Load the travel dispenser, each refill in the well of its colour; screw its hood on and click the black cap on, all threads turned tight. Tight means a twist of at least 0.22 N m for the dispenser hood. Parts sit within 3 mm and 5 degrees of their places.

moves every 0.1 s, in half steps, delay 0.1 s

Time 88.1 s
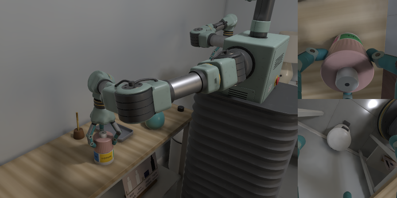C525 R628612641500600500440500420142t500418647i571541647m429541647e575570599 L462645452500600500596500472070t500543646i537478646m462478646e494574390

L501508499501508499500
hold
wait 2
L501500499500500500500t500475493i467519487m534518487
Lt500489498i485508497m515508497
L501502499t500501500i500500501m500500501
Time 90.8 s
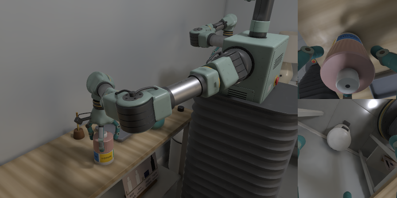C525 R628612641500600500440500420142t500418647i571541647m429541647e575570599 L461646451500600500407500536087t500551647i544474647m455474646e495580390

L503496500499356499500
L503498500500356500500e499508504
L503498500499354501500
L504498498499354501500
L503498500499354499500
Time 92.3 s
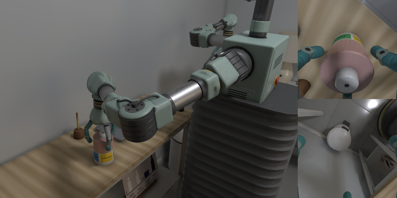C525 R628612641500600500440500420142t500418647i571541647m429541647e575570599 L462645452500600500547500412086t500551647i544474647m456475646e496587390

Lt500495500i496503500m504502500
Lt500495500i496503500m504503500
L503498500t500495500i496502500m500501500
Lt500495499i493503499m506504499
Lt500483496i478512495m522512495
Lt500472491i466520486m536520486
Lt500468489i462523482m540522483
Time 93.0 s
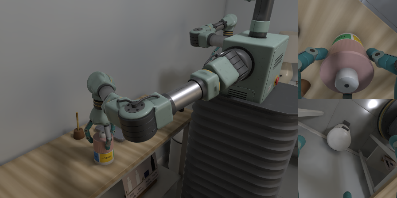C525 R628612641500600500440500420142t500418647i571541647m429541647e575570599 L462646452500600500547500412071t500542646i538478646m461478646e496587390

Lm539522483
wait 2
L503502500
L503512500
L503518500500512500500
L503522500500534500500
L501526499499562499500
L501526499499590499500
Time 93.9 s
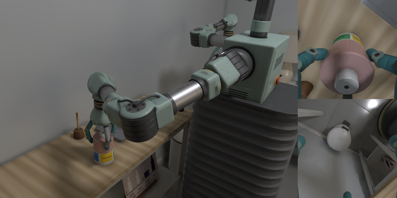C525 R628612641500600500440500420142t500418647i571541647m429541647e575570599 L462646452500600501539501408070t500542646i537478646m461478646e496587390

L501528499499608499500
L503528497499616499500
L503528497500620497500
L503528497500622497500
L503528497500622497500
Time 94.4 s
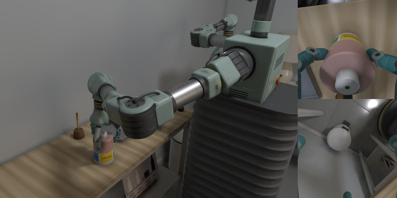C525 R628612641500600500440500420142t500418647i571541647m429541647e575570599 L461646452499600500469500405070t500543646i537479645m461479646e496585390

L503528497500622497500
L503530497500622497500
L503530497499624499500
L503528497499624499500
L503528497500624497500
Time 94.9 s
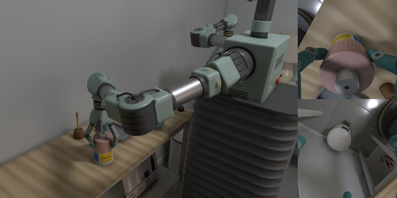C525 R628612641500600500440500420142t500418647i571541647m429541647e575570599 L461646452499600500409499458070t500542646i538479645m462478645e495582390

L503530497500622497500
L503530497500622497500
L503528497499622499500
L503528497499622499500
L503530497499622499500
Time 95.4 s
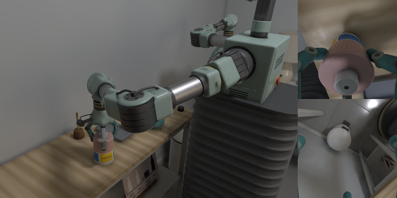C525 R628612641500600500440500420142t500418647i571541647m429541647e575570599 L461647452499600500407499538070t500542646i538478645m462478645e495581390

L503530497499624499500
L501528496499624499500
L501528496499624499500
L501530496500610497500
L503528494500590497500
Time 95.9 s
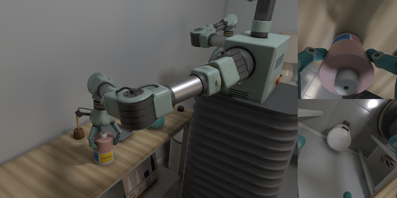C525 R628612641500600500440500420142t500418647i571541647m429541647e575570599 L461647452500600500465500594070t500541646i538478645m462477645e494579391

L503530494499570499500
L501528496499558499500
L501530496499552499500
L501530496499550499500
L503528494500550500500
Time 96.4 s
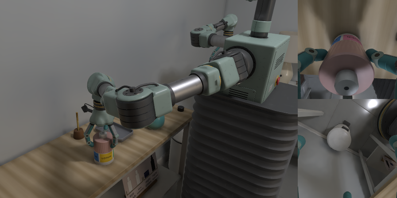C525 R628612641500600500440500420142t500418647i571541647m429541647e575570599 L461647452500600500509500600070t500541645i536477645m461478645e494578391

L503528494500550500500i464523484m539521484
L503530494499546499500
L503530494499536499500
L498500496500496500500
L498500496
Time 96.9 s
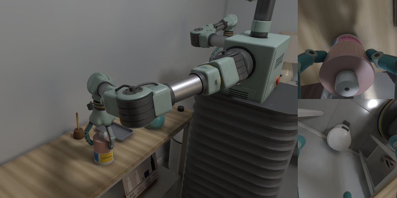C525 R628612641500600500440500420142t500418647i571541647m429541647e575570599 L461647452500600500536500593070t500541645i534475645m459480645e494578391

hold
hold
hold
L501498499500500500500t500470490i464522484m539522484
hold
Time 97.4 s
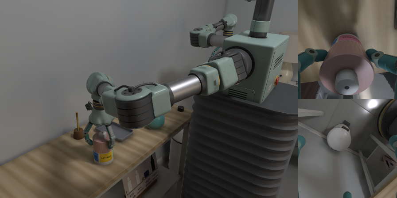C525 R628612641500600500440500420142t500418647i571541647m429541647e575570599 L461646452500600501529500596070t500541646i536477645m460479645e494577390

L501498499
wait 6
Lt500484496i480511495m521512495
Lt500499500i499500500m500500501
Lt500502500i501499500m499499500
Lt500502500i502499500m498499500
Lt500503500i502499500m498499500
Lt500508500i507497500m494496500
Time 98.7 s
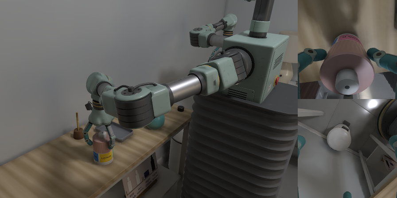C525 R628612641500600500440500420142t500418647i571541647m429541647e575570599 L461646452500600500529500596077t500545646i538475645m457477646e494577390

Lt500511501i509497501m493494501
Lt500508501m496496501
hold
Lm501500500
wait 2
L503472500501502501500
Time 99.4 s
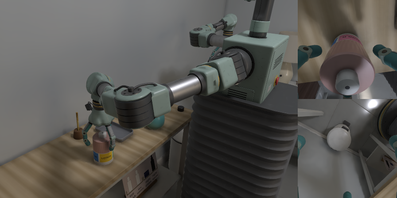C525 R628612641500600500440500420142t500418647i571541647m429541647e575570599 L461646452500600500529499596094t500555647i547472646m452473647e494577390

L507446504501504501500
L522406521501510501500
L539380543500514500500
L564376575499520501500
L584388600499524501500t500496500i496503500m504502500
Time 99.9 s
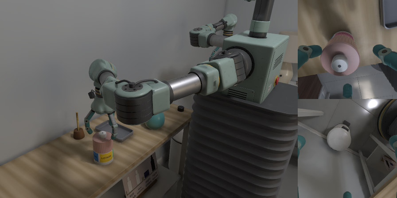C525 R628612641500600500440500420142t500418647i571541647m429541647e575570599 L464632456500600501534499594094t500555647i547472646m452473647e494574390

L602412619499526501500t500488500i490507500m510506500
L612434632499528499500i490507500m510506500
L617454638499530499500t500489500i490506500m510506500
L620470640499530499500t500488500i490506500m511506500
L622484642500532500500t500497499i496502499m504502499
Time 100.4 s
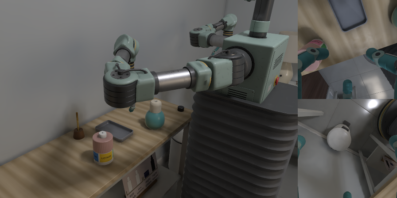C525 R628612641500600500440500420142t500418647i571541647m429541647e575570599 L484618481499600500551500586068t500542647i536479646m463479647e484571408

L623494643500532500500t500487496i483509495m517509495
L623504643500532500500t500496500i496502500m504502500
L622512645500532500500t500489498i488507497m513507497e499522701
L622522645501534499500t500502502i504498503m497498502
L620528643501534499500t500502501i504498502
